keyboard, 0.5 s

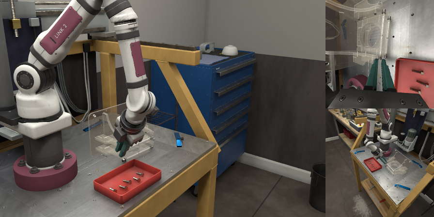R -122 436 861, -29 81 51, 61 57 -55, 9. Camera 483, 0 33 94, 100 -1 0

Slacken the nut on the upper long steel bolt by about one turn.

> a1 r1 w1 k10 l11 x9
